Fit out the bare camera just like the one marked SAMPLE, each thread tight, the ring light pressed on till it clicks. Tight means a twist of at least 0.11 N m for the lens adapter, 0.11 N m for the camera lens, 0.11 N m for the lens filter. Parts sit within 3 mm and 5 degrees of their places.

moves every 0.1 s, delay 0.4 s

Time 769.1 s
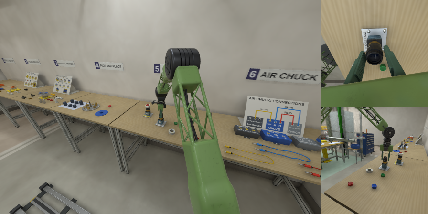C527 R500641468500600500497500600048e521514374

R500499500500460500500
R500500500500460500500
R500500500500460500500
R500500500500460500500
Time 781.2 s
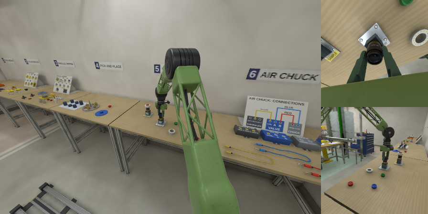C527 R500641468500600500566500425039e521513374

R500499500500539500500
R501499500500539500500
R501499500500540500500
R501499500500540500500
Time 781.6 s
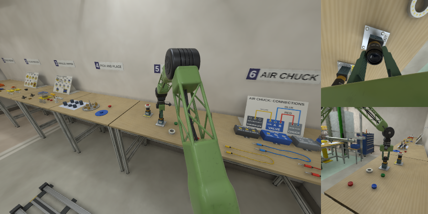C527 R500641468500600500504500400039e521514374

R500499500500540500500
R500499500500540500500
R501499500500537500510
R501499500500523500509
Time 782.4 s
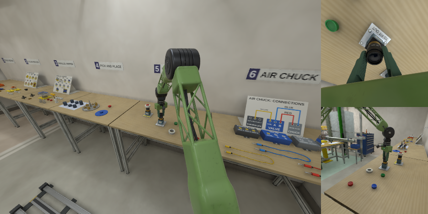C527 R500641468500600500412500453043e521514374

R500500500500483500500
R500500500500467500500
R500500500500461500500
R500500500500460500500
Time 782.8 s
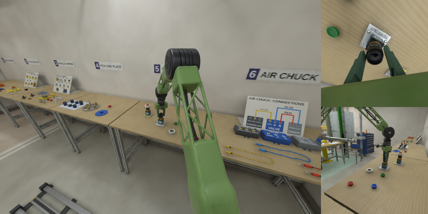C527 R500641468500600500409500459048e521514374

R500500500500460500500
R500500500500460500500
R500500500500460500500
R500500500500460500500
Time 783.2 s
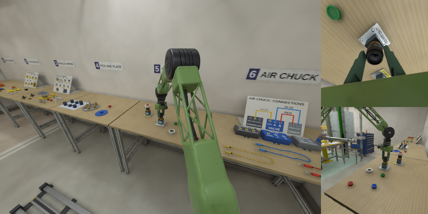C527 R500641468500600500437500422048e521514374

R500500500500460500500
R500500500500460500500
R500500500500461500500
R500500500500461500500
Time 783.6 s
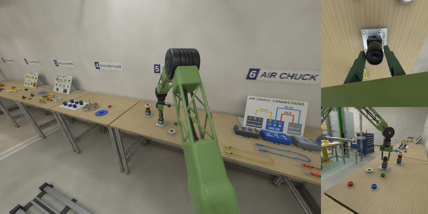C527 R500641468500600500501500400048e521514374

R500500500500460500500
R500500500500460500500
R500500500499460500500
R500500500499460500500
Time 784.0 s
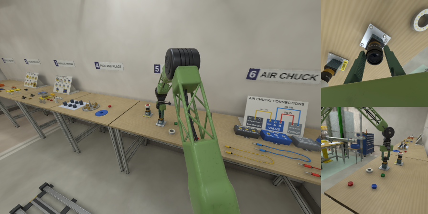C527 R500641468500600500557500418048e521514374

R500500500500460500500
R500499499500460500500
R500500500500461500500
R500500500500461500500
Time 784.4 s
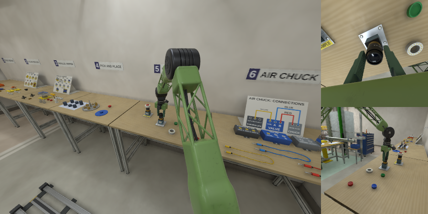C527 R500641468500600500594500465048e521514374

R500500500500460500500
R500500500500460500500
R500501500500460500500
R500500500500460500500
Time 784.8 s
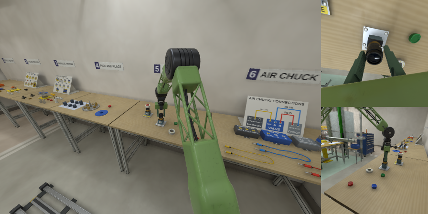C527 R500641468500600500597500524048e521514374

R500499500500460500500
R500500500500460500500
R500500500500461500500
R500500500500461500500
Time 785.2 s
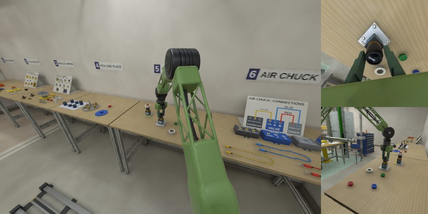C527 R500641468500600500566500575048e521514374

R500500500500460500500
R500500500500460500500
R500500500500460500500
R500500500500460500500
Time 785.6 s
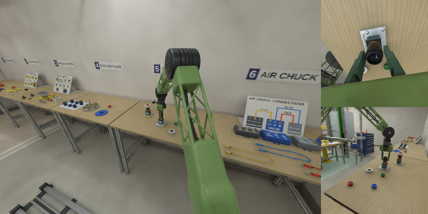C527 R500641468500600500512500599048e521514374

R500500500500460500500
R500500500500460500500
R500500500500461500500
R500500500500461500500
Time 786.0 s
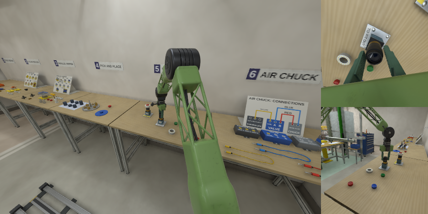C527 R500641468500600500460500591048e521514374

R500500500500460500500
R500500500500460500500
R500500500500466500485
R500500500500494500500
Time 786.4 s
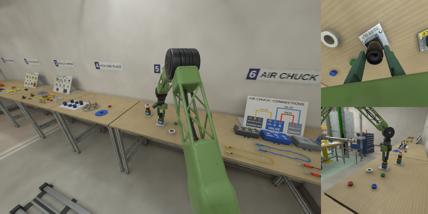C527 R500641468500600500411500546048e521514374

R500500500500524500500
R500500500500537500500
R500500500500540500500
R500500500500540500500
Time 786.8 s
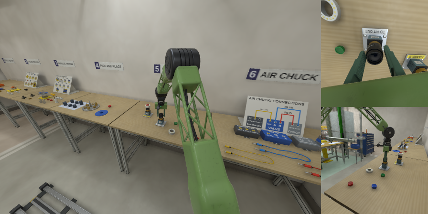C527 R500641468500600500400500509040e521514374

R500500500500540500500
R500500500500540500500
R500500500500540500500
R501500500500540500500
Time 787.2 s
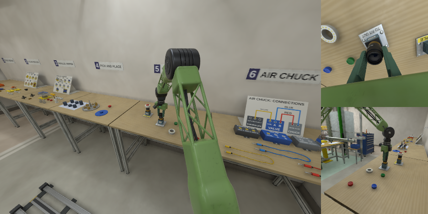C527 R500641468500600500421500562039e521514374

R501500500500540500500
R500500500500540500500
R500500500500540500500
R500500500500540500500
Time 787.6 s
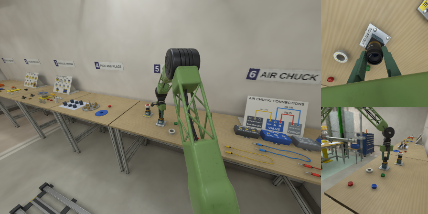C527 R500641468500600500471500596039e521514374

R501500500500540500500
R501500500500540500500
R500500500500540500500
R500500500500540499500
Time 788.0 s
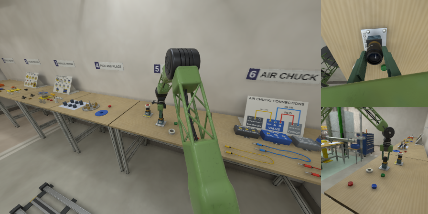C527 R500641468500600500523500597039e521514374

R500500500500540500500
R501500500500540500500
R501500500500539499500
R501500500500539500500
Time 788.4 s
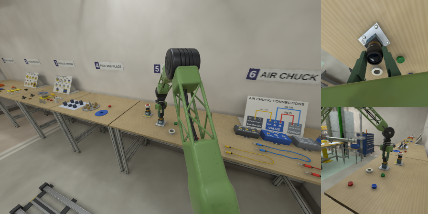C527 R500641468500600500579500561039e521514374

R500500500500540500500
R500500500500540499500
R500500500500540500500
R501500500500540500500
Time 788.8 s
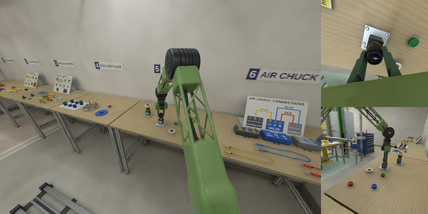C527 R500641468500600500600500506039e521514374

R501500500500540500500
R501500500500540500500
R500500500500540500500
R500500500500540500500
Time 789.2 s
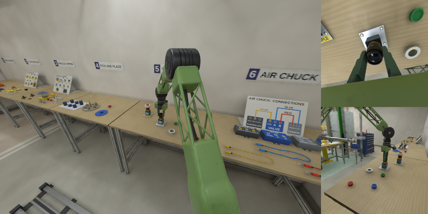C527 R500642468500600500585500447039e521514374

R500500500500540500500
R501500500500539500500
R501500500500539500500
R501500500500540500500
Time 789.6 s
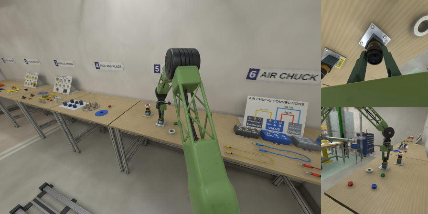C527 R500642468500600500540500408039e521514374

R500500500500540500500
R500500500500540500500
R500500500500540500500
R501500500500540500500
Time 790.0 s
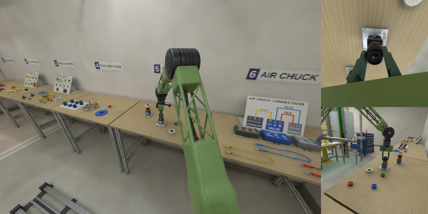C527 R500642468500600500481500402039e521514374

R501500500500540500500
R500500500500537500510
R500500500500523500509
R500500500500508500500
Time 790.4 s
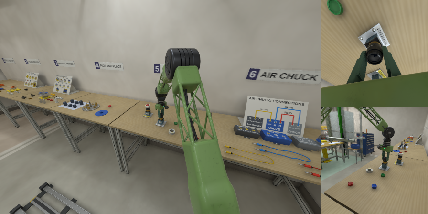C527 R500642468500600500434500425039e521514374

hold
hold
hold
R500500500500483500500
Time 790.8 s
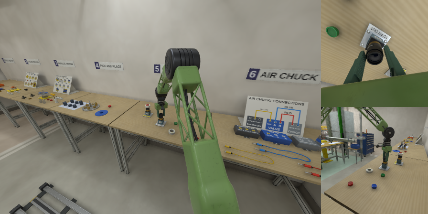C527 R500642468500600500409500460048e521514374

R500500500500466500500
R500500500500460500500
R500500500500459500500
R500500500500459500500
R500500500500459500500
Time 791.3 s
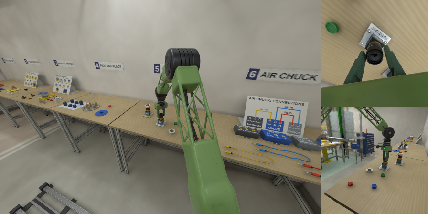C527 R500642468500600500421500438048e521514374

R500500500500460500500
R500500500500460500500
R500500500500459500500
R500500500500459500500
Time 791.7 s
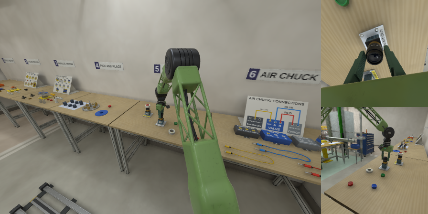C527 R500642468500600500465500407048e521514374

R500500500500460500500
R500500500500460500500
R500500500500459500500
R500500500500459500500
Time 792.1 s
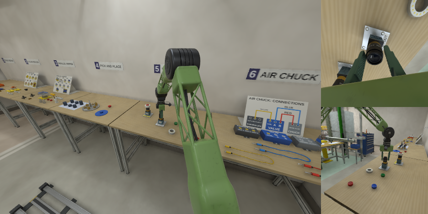C527 R500642468500600500533500405048e521514374

R500500500500460500500
R500500500500460500500
R500500500500459500500
R500500500500459500500
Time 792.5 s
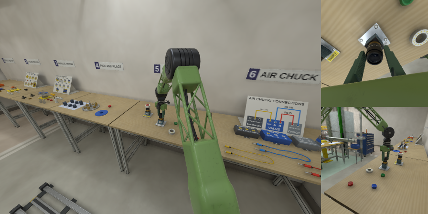C527 R500642468500600500576500436048e521514374

R500500500500460500500
R500500500500460500500
R501500500500459499500
R501500500500459499500
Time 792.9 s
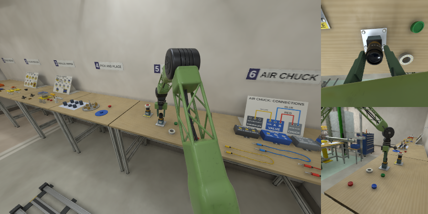C527 R500642468500600500600500499048e521514374

R500500500500460500500
R500500500500460500500
R500500500500459500500
R499500500500459500500
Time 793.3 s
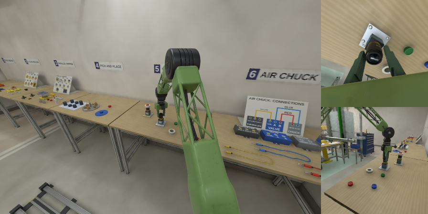C527 R500642468500600500586500551048e521514374

R500500500500460500500
R500500500500460500500
R500500500500459500500
R500500500500459500500
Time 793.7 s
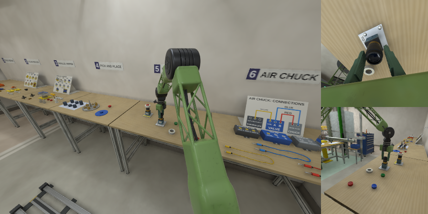C527 R500642468500600500534500594048e521514374

R500500500500460500500
R500500500500460500500
R500500500500459500500
R500500500500469500485
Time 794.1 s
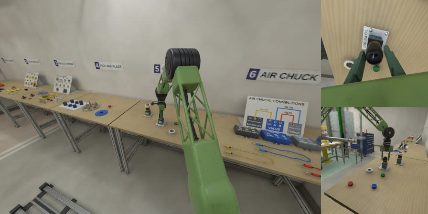C527 R500642468500600500481500598048e521514374

R500500500500500500500
R500500500500528500500
R500500500500539500500
R500499500500540500500
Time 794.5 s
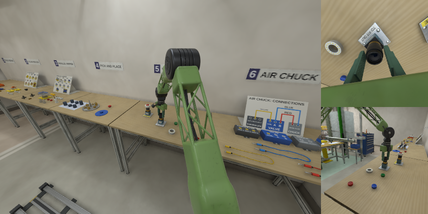C527 R500642468500600500429500570048e521514374

R500499500500540500500
R500499500500541500500
R500499500500541500500
R500499500500540500500
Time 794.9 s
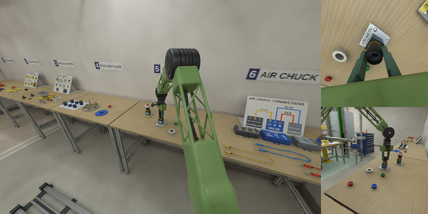C527 R500642468500600500468500595039e521514374

R500499500500540500500
R500499500500540500500
R500499500500540500500
R500499500500540500500
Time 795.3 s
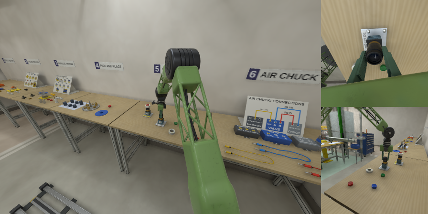C527 R500642468500600500528500596039e521514374

R500499500500540500500
R500499500500540500500
R500499500500540500500
R500499500500540500500
